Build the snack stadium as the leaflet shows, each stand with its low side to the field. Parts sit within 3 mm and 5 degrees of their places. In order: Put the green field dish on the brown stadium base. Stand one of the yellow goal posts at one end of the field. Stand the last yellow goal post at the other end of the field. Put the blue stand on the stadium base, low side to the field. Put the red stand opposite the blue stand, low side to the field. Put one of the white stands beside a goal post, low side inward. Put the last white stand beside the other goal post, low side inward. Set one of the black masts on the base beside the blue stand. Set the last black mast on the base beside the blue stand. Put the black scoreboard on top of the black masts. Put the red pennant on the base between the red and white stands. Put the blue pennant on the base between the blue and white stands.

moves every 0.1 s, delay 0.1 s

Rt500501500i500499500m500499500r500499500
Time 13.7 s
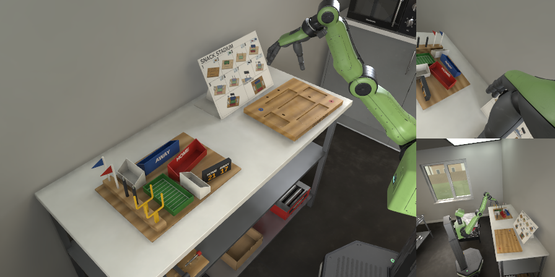C541 R572662536500600500406500535096t515488623i521606624m504606625r487607622e638672521

R495505505501498500500t500505501i500497501r500496500
R486513513503496500500t500522504i500487503m500491500
R478522521505494501500t500501501i500498501m500497500
R474527526506492501500m500499500
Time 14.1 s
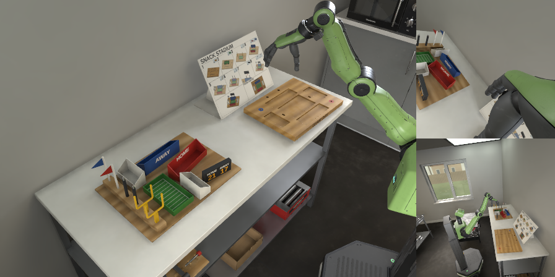C541 R568666539500600503405499531084t515500626i521597627m504601625r488603622e637673522

R473530528507492501500
R475530527507492501500
R476531528508492501500
R476532528508492501500
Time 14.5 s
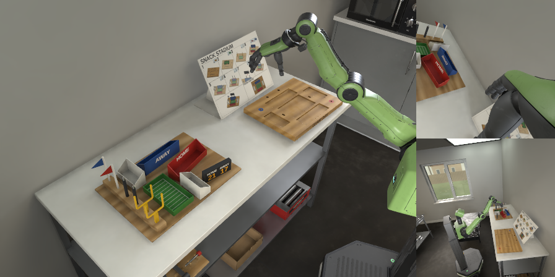C541 R557678551498599513402495519096t515491624i521602625m504602625r488603622e632682528

R478534528508493501500
R479535528508493500500
R481535529509493500500
R482535528509493500500
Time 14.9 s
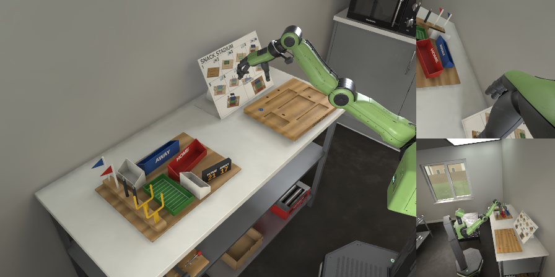C541 R548693564495597524401493508096t515491624i521602625m504602625r488603622e628691533

R484534526509494500500
R487531523508495500500
R491521516506496500500
R497509507
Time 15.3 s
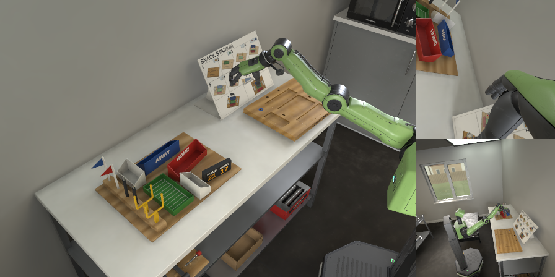C541 R541707574493593535400493498096t515491624i521602625m504602625r488603622e625701537

R500500501
hold
hold
hold
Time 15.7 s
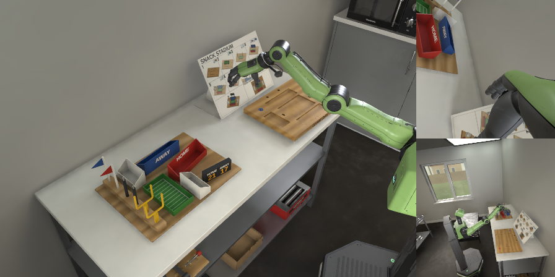C541 R541708575492593536400493497096t515491624i521602625m504602625r488603622e625702538

Rt500499500i500502499m500501500
Rt500492497i500510496m500506498r500503499
Rt498483492i500520490m500515493r500511495
Rt499478486i500525483m500521487r500516491
Rt502481486i500519486m500520486r500523485
Rt502489490i500511489
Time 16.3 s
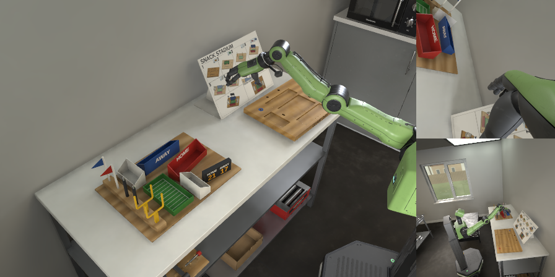C541 R541708575492593536400493497096t514475616i521619618m504617618r487613617e625702538

Rt499495495i500505495m500507495r500511492
Rt499498498
hold
B501500504
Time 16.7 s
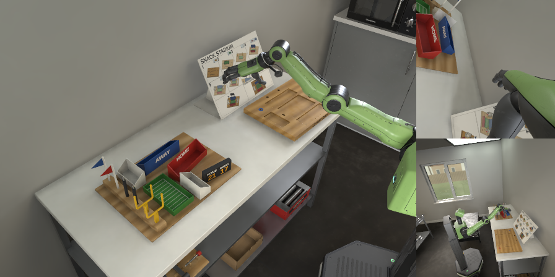C541 R541708575492593536400493497096t514464607i521630607m504630609r487631605e625702538

B503500513
B506500527
R498501499 B510500541
R498501498 B513501553
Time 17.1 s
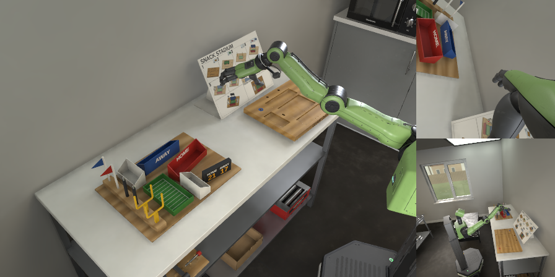C541 R536707570491593536400493494096t515463606i521630607m504630608r487631604e621702536

B515501563
B516501569
R500499499 B518501574
B518501577
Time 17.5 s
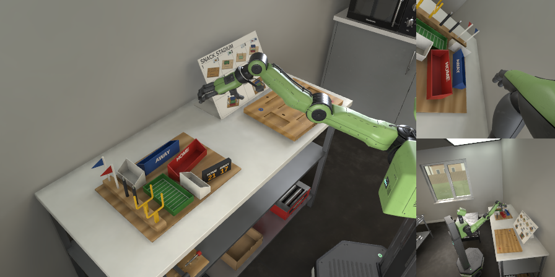C541 R513708540485593534403493476096t515463606i521630607m504630608r487631604e603702522

B518501578
B518501575
B517501570
R500500500 B515501563
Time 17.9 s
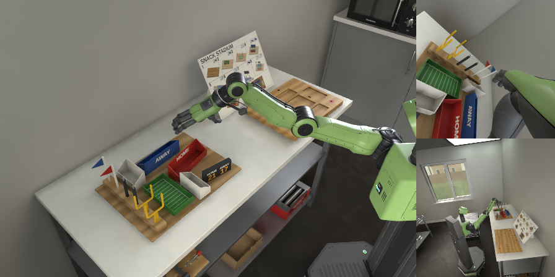C541 R492708498478593529411493455096t515463606i521630607m504630608r487631604e585701500

B513501553
R501499500 B510501542
R501499501 B507500529
R501499502 B504500515
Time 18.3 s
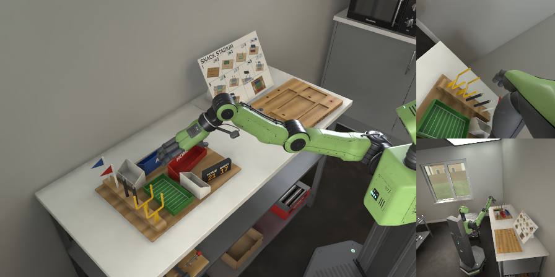C541 R483708464473593526420493441096t515463606i521630607m504630608r487631604e574701482

R501499503
hold
hold
hold
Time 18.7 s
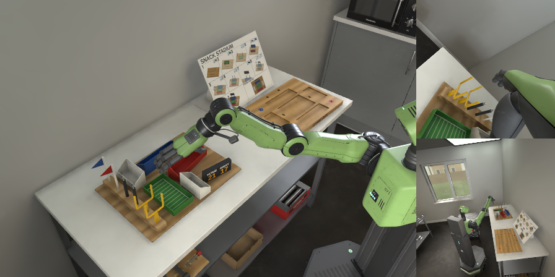C541 R482708460472593525421493439096t515463606i521630607m504630608r487631604e572702479

hold
R500500500t500507506i500491507m500491507r500492507
Rt500512510i500487510m500488510r500488510
Ri500488510m500488510r500488510
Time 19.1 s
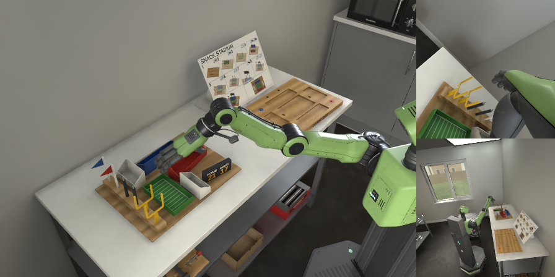C541 R482708460472593525421493439096t515467610i521625611m504626612r487627608e573702479

Rt500509505i500488508m500488508r500487509
Rt500506503i500487508m500487508r500487508
Rt500504502i500487506m500487505r500486505
Rt500504502i500493503m500494502r500494502
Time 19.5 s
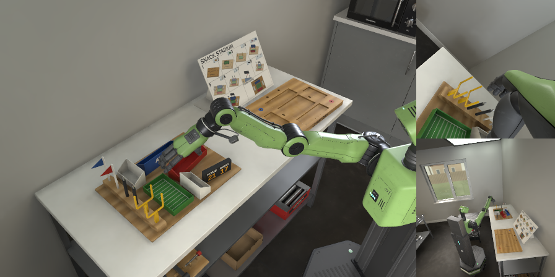C541 R482708460472593525421493439096t515479618i521609623m504610624r487610620e573702479

Rt500505503i500496502m500495501r500496501
Rt500508504i500498501
Rt500507504r500498500
Rt500504502
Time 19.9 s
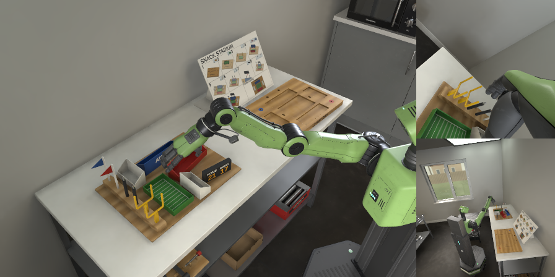C541 R482708460472593525421493439096t515486622i521603625m504603626r488604622e573702479

Rt500503502
Rt501500500
Rt500508502i500496501m500498500
Rt500503501i500501500m500500499
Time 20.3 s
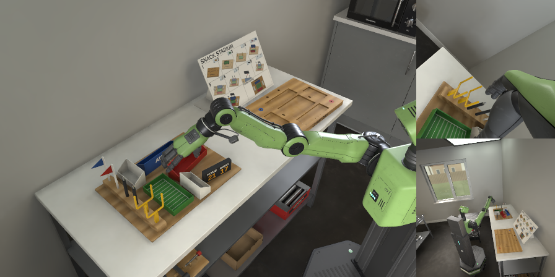C541 R482708460472593525421493439096t515489623i521602625m504602626r488603621e573702479

Ri500501500
R495505504501500501500m500501500
R487513510502499503500
R479523516504498505500
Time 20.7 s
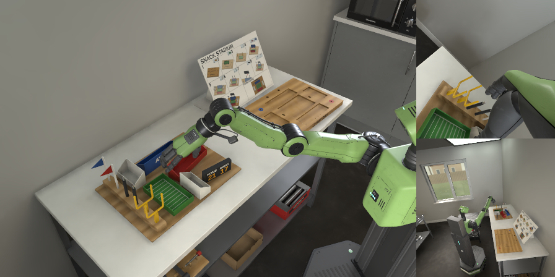C541 R481709461471592526421492439095t515492624i521602626m504602625r488603621e572702480

R475530518505497506500
R475536518507497506500
R477540515508495506500
R481540511509494504500
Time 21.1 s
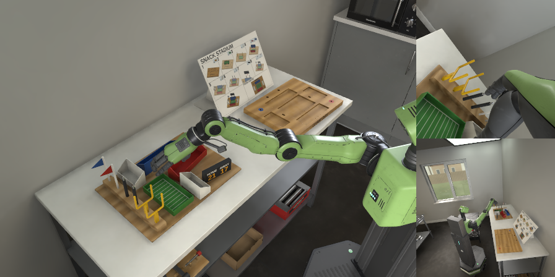C541 R471722469463587532425492435095t515491624i521601626m504602625r488603621e569711483

R485538507509494503500
R489534505508495502500
R492529503507495501500
R495520501505496500500
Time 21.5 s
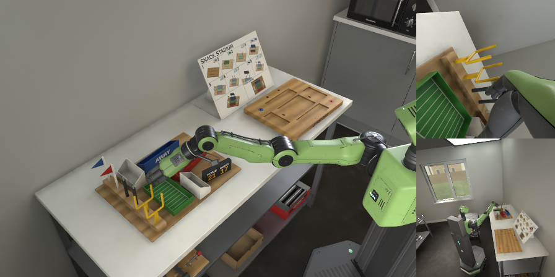C541 R464738472457581539430497428095t515491624i521601626m504602625r488603621e568720484

R498510500
hold
hold
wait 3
R501499499
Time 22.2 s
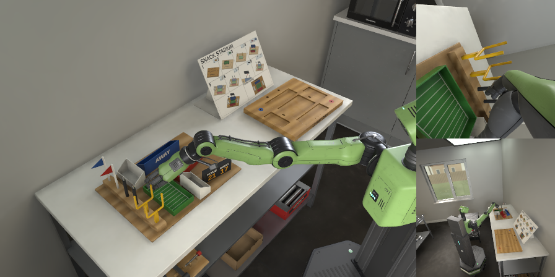C541 R463741472456580541432500426095t515491624i521601626m504602625r488603621e568721484

hold
R500500499
hold
hold
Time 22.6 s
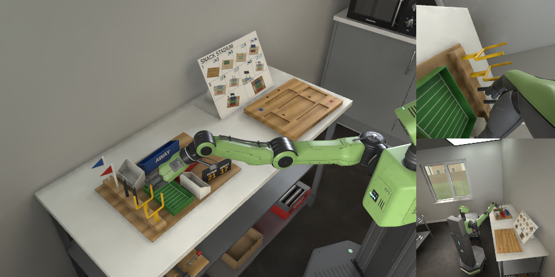C541 R463741472456580540432500426095t515491624i521601626m504602625r488603621e568721484

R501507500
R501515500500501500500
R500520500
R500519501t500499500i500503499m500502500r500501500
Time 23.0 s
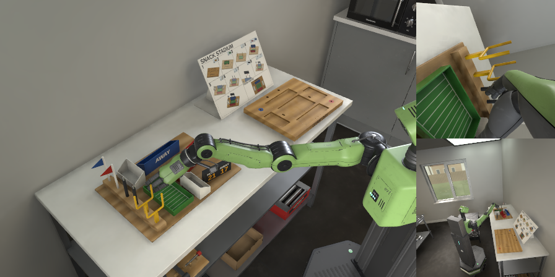C541 R464745472456580541432500427095t515491624i521601626m504602625r488603621e567725484

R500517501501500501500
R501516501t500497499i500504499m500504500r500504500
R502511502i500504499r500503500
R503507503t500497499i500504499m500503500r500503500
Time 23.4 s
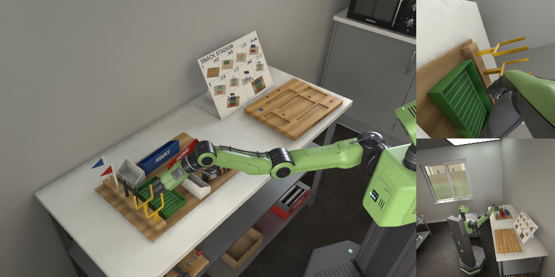C541 R464752472455579541432500427096t515490624i521604625m504606625r487606621e568734484

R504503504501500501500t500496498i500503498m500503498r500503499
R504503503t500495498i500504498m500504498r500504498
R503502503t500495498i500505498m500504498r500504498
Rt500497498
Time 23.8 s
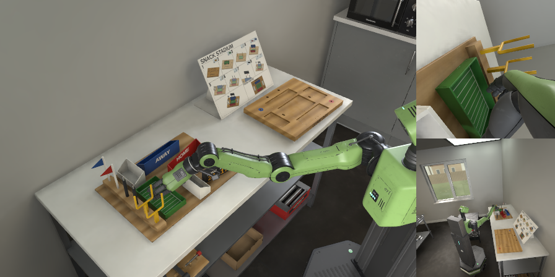C541 R465754474455578542432500427096t515485622i521609623m504610624r487610620e568740485

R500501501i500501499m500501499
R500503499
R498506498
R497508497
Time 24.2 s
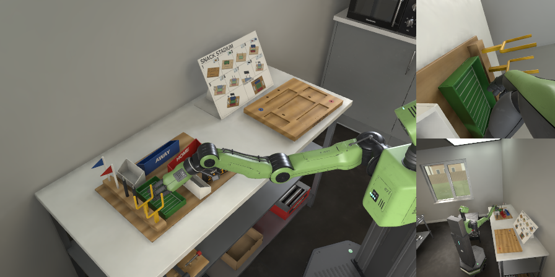C541 R465755474455578542432500427096t515483620i521610622m504611623r487612619e568741485

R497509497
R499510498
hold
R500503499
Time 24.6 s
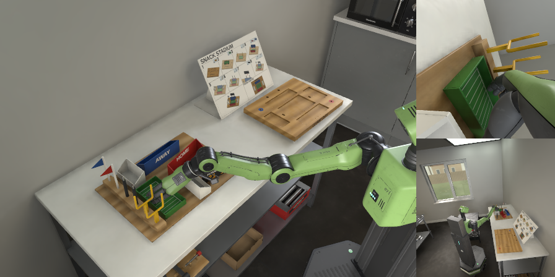C541 R464759473455579542432500427096t515483620i521611621m504611623r487612619e568742485

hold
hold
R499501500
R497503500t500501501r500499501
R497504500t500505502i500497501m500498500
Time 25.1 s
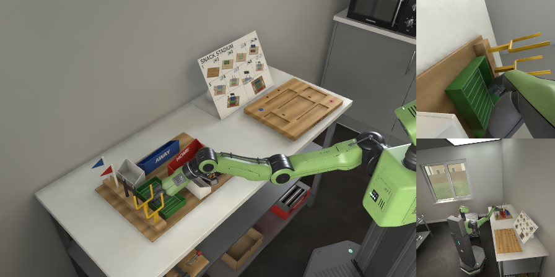C541 R464759473455579542432500427096t515483620i521611621m504611623r487612619e568742485

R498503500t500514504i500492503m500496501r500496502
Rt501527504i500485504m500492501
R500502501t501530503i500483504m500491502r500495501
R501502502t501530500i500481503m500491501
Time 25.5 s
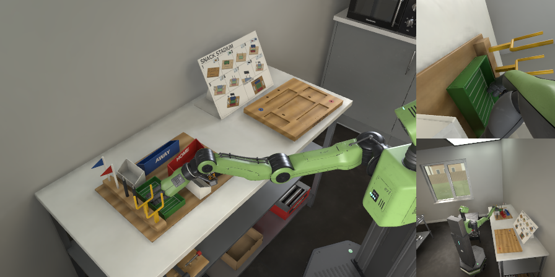C541 R463760473454578542432499427093t515497624i520605623m504606623r487609621e568741484

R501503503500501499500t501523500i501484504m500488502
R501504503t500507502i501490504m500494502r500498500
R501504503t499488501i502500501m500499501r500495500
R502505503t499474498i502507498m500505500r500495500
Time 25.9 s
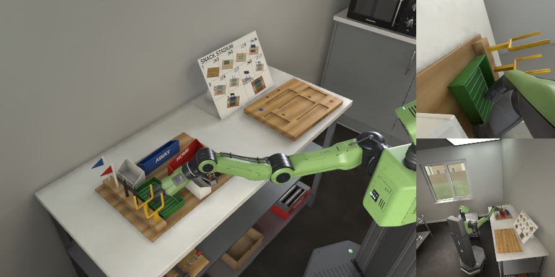C541 R464760473454579542431498428055t516522626i519591628m504594626r488605621e568742485

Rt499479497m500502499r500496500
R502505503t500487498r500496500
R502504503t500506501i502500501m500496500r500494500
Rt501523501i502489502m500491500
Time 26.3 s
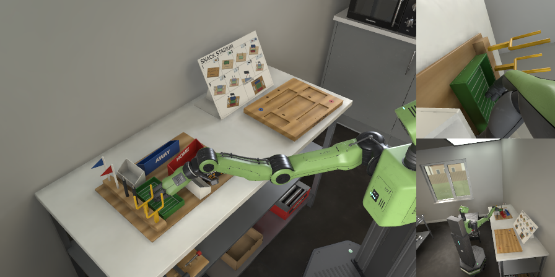C541 R464760474454578542431499428083t515499625i519596626m504596625r488599621e569743485

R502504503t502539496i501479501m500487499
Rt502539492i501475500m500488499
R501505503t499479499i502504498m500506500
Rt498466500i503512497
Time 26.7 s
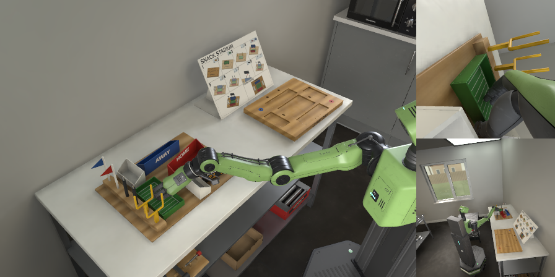C541 R465759474454578542431498428038t517530624i519583627m504584625r488594621e569745485

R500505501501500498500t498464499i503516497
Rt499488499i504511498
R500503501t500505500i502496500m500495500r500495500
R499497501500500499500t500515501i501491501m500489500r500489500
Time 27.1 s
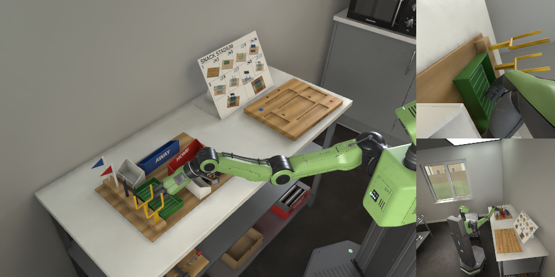C541 R465760474455578542431499428083t515496624i520595624m504593625r488594621e569744485

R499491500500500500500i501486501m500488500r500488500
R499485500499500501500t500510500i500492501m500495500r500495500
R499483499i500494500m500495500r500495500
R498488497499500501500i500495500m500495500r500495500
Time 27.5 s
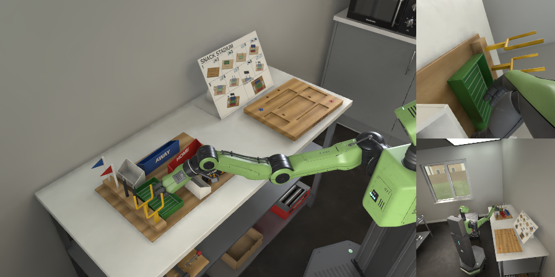C541 R464757474455579542431498428057t515511625i521583625m504582625r488583621e568742485

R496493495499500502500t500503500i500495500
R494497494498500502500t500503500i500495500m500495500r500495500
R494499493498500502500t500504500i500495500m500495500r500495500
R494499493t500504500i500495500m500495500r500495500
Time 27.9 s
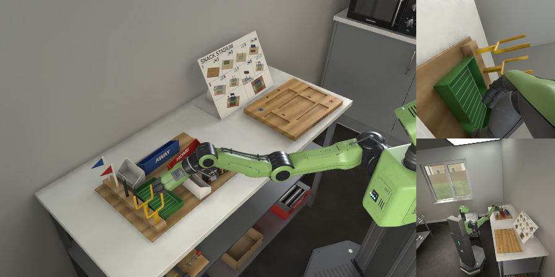C541 R463753473453578541431496428047t515515624i521578625m504576625r488577621e568738484

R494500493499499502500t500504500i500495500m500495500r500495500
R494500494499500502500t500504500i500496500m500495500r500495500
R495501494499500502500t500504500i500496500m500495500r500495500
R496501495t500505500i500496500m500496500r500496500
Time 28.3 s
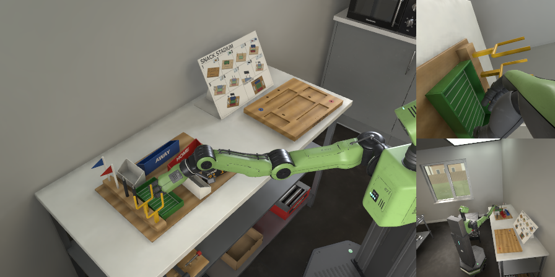C541 R460753470451578539431492428036t515520624i521571625m504570625r488571621e568734483

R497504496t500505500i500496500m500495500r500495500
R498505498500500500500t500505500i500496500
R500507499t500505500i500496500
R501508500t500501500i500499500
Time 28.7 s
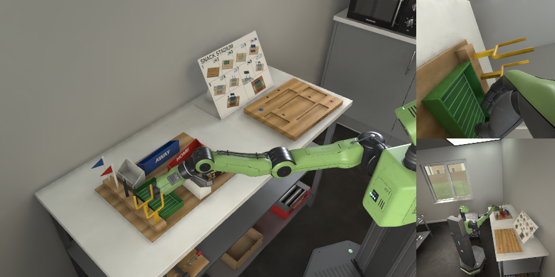C541 R459754468450578538432491428025t515526625i521566625m504564625r488565621e568732483

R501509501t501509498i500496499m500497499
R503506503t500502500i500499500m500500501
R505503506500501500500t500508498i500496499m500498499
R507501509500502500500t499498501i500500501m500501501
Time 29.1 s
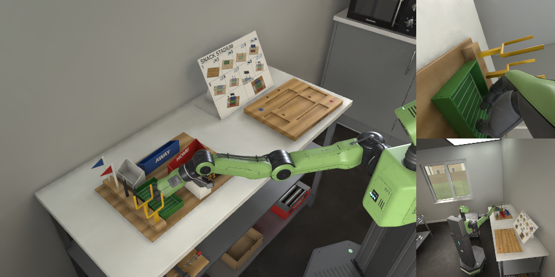C541 R459758469450578538431491428015t516532624i521563625m504562625r488564621e568736483

R509500510m500501500
R510500510501502500500
R509500509
R508501508
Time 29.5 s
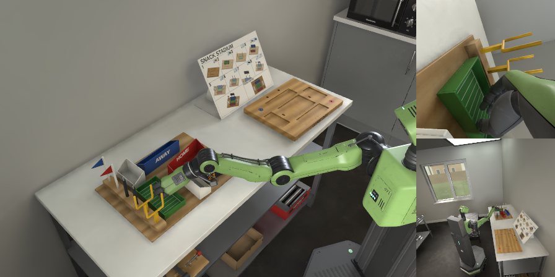C541 R463758473451577540430492429017t515531624i521563626m504563625r488564621e569745485

R506501506500501500500t501498500
R504500504
R501500502
R500500501
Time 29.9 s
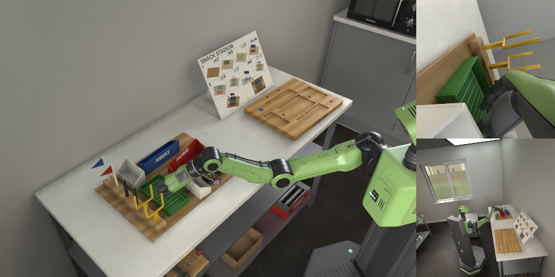C541 R466758475451577541429492430018t515530624i521563626m504563625r488564621e570750486

hold
R500500500500500500500
hold
R501500501
R502500502t500501500
R502500502
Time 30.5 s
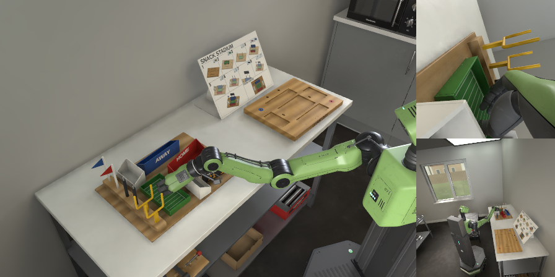C541 R466758476451577541428492431018t515530624i521563626m504563625r488564621e570750486

hold
R499498500t499497500i500503500m500503500r500502500
R497495499501499499500t499496500
R495491498501499498500t500494500i500505500m500505500r500505500
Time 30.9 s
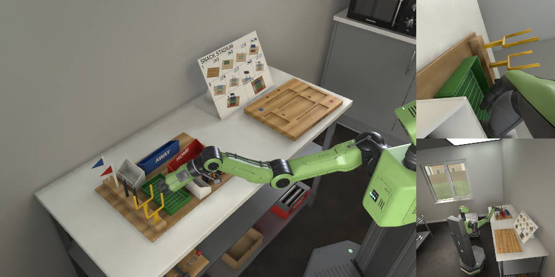C541 R466757476452577541428492431020t515529624i521564626m504565625r488565621e570750487

R494490497501499497500t500496500
R494491496501499497500t500495500i500506500m500505500r500506500
R494493496501498497500
R495495497t500494500i500506500m500506500r500505500
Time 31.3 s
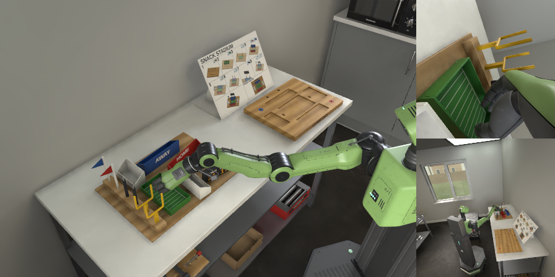C541 R463754475454579541430496429032t515524624i521570626m504570625r488571621e568741486

R496497498500499498500m500504500
R497499498500499498500t500494500i500505500m500506500r500505500
R497499498
R498500498500499499500t500494500i500506500m500506500r500507500
